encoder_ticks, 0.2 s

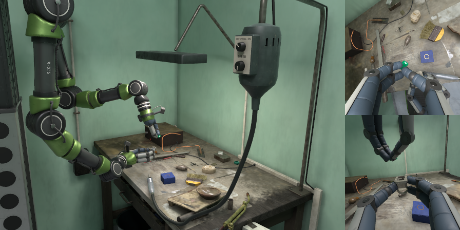R joints -22 -13 62 143 -51 -65, 463 -42 147, 98 17 8, 17 -98 -2, 16, tips 0 -17 145, 12 16 146, -12 16 146. L joints -33 4 101 15 -83 100, 498 -14 216, 41 23 -88, -22 -91 -34, 0, tips 0 7 144, 12 -9 146, -12 -4 145. Torso joints 762. Base. Camera 83 -1252 645, 36 90 -25, 93 -37 1
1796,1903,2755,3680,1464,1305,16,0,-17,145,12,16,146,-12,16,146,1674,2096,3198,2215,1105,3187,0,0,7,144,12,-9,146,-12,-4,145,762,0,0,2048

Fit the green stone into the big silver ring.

1796,1903,2755,3680,1464,1306,1,0,13,129,12,-11,132,-12,-7,135,1669,2094,3210,2229,1162,3434,0,0,3,143,12,-3,144,-12,-2,144,762,0,0,2048
